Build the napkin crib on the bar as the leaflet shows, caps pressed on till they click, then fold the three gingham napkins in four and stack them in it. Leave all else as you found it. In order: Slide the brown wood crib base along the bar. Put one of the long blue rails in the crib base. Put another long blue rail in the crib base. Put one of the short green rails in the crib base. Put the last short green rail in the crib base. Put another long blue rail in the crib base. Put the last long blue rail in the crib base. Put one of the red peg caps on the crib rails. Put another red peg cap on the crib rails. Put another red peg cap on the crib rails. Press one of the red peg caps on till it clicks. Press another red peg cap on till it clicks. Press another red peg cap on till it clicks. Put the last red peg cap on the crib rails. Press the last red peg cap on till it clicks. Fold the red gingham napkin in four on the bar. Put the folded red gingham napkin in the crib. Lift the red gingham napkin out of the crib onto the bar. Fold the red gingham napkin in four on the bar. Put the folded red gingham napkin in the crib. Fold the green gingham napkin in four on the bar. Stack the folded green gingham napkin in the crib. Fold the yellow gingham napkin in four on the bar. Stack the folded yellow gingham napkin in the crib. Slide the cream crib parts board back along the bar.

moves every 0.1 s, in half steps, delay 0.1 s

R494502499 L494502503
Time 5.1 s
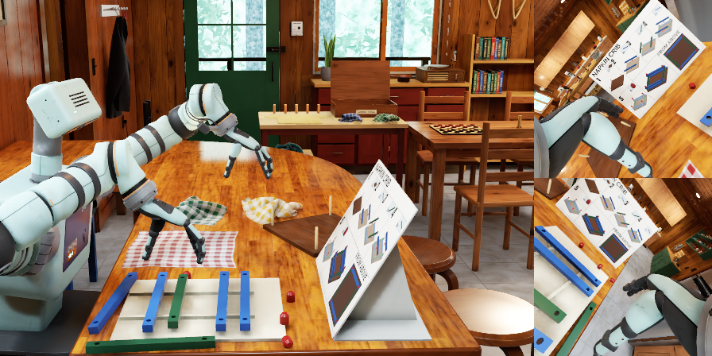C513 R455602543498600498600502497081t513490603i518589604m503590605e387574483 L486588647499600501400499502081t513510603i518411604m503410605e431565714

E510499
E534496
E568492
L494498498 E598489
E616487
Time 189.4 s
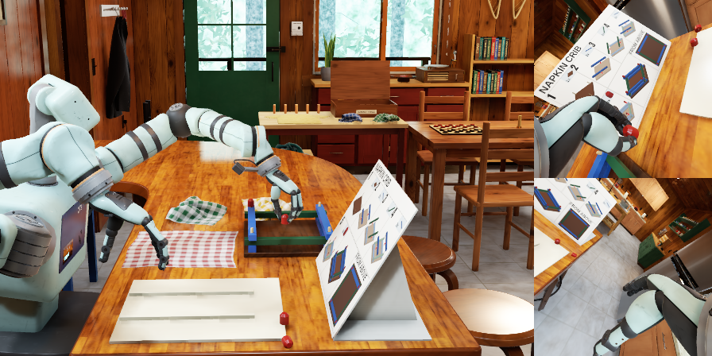C513 R446585501500600500598500480081t513490603i518589604m503590605e345564492 L510613648500600500410500543012t512474604i518449605m504452604e430564712

L521500587501472498500
L522502585502472501500
L522500585502474501500
L520500586503474500500
L519502583501472498500
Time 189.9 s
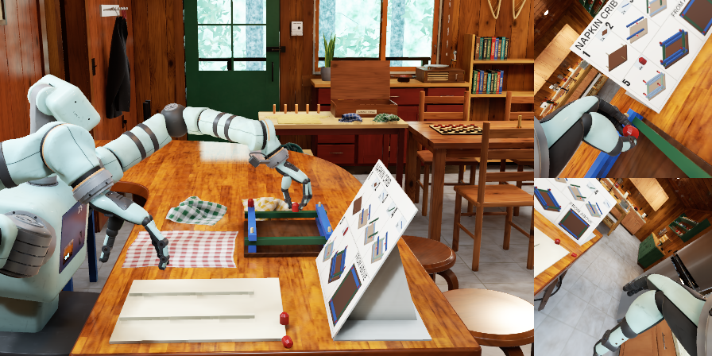C513 R446585501500600500598500480081t513490603i518589604m503590605e345564492 L517613672499600500402500518012t512474604i518449605m504452604e425565718

L519502580501472498500e539520469
L519502580502474501500e543520464
L517502579502474501500
L515506575502476501500
L515508572502478501500
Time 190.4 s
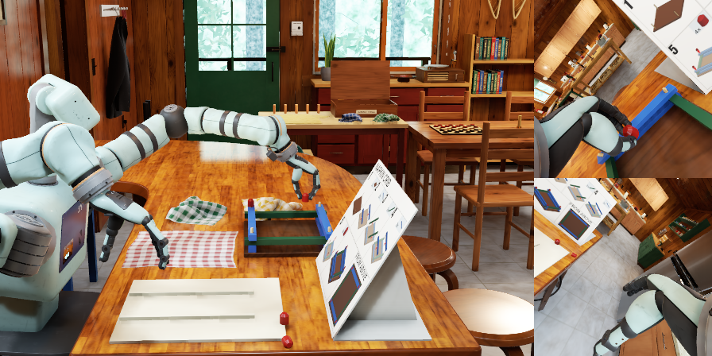C513 R446585501501600500598499480081t513490603i518589604m503590605e345564492 L524613695499600500400499492012t512474604i518449605m504452604e424566720

L515510565503480502500
L515516555503488502500
L517524542503498502500
L514534522502508504500
L504542501501514506500t502492498i499507498
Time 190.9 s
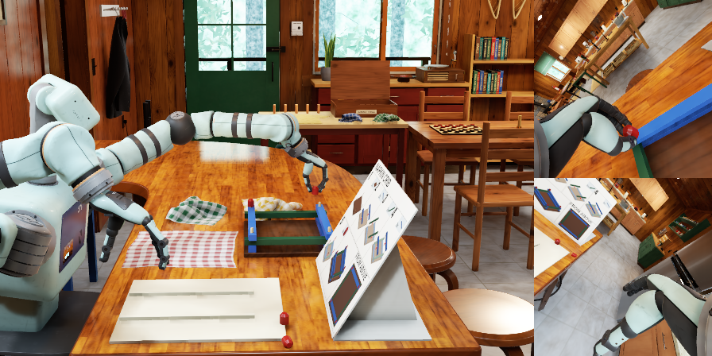C513 R446585501500600500598500480081t513490603i518589604m503590605e345564492 L532614717499600500404499473012t512474604i518449605m504452604e429572718

L492546480
L483544458
L480532446
hold
L477520436
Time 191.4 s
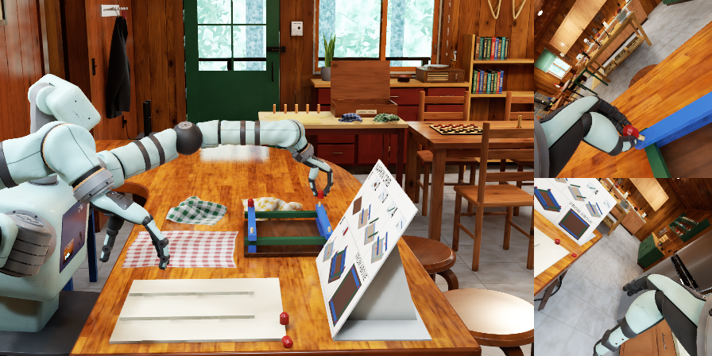C513 R446585501500600500598500480081t513490603i518589604m503590605e345564493 L536620726499600499404499472012t513475604i518449606m504452604e433577716

Lm500500501
hold
hold
hold
hold
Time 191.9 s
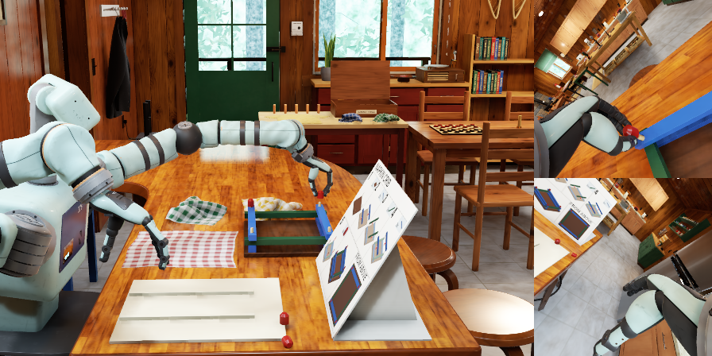C513 R446585501500600500598500480081t513490603i518589604m503590605e345564492 L536620726499600500404499472012t513474604i518449606m504452605e433577716

hold
L480520436
hold
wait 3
L475522442
L474526444501516506500
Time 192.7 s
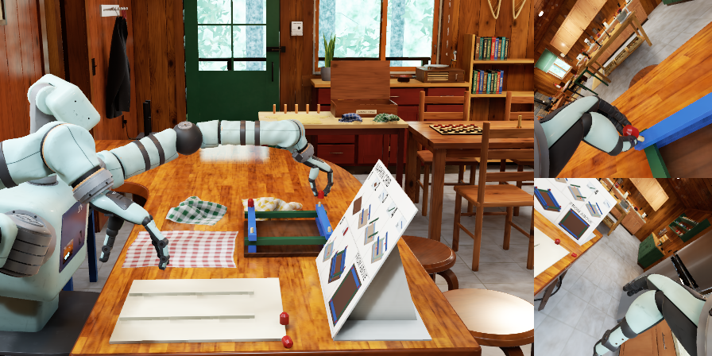C513 R446585501500600500598500480081t513490603i518589604m503590605e345564492 L536620725499600500404499472012t513474604i518449606m504452605e433577716

L475528442
L476528441t500492499m500501499
L479528440
L480526442
L479526443
